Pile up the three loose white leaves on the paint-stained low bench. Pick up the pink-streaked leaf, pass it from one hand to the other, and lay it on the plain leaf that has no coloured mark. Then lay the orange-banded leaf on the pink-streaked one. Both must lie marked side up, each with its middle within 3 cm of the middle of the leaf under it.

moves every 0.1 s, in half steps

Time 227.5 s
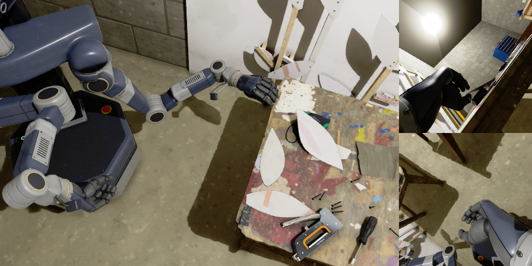C559 R438702327554542573499587450023t515528624i521565625m504566625r488567622l472569609e395677376 L565720411581538455486587547016t515467623i521437624m504436625r488434622l472432609e454748424

R526498495530518491500e500496480 L564502463492488489500
R523498495530518491500e500500483 L552500467493492490500
R524498496528518492500e500496483 L536498477496494493500
R524500496528518492500e500496486 L519498488
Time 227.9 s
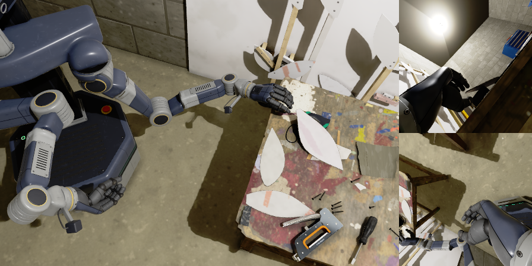C559 R444701325566522572499596472024t515527625i521566625m504567625r488567622l472569609e395676372 L577721404586530460488590542022t515472624i521435625m504434625r488434622l472432609e460746419

R526498498530518491500
R526498498528518492500
R524498496528518492500e500502492
R523498495527516494500e499502496
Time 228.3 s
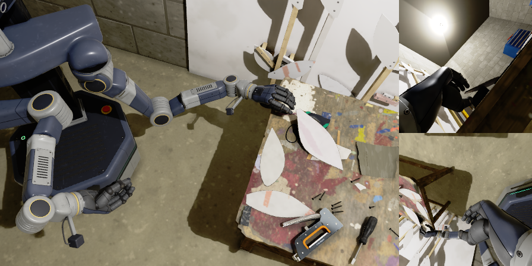C559 R451700324577501564503600494024t515527625i521566625m504567625r488567622l472569609e395675370 L578721403587530460489590542022t515472624i521435625m504434625r488434622l472432609e460745419

R520500498521514493500e500498494
R511498500513508496500e499492501
Re499494501
hold
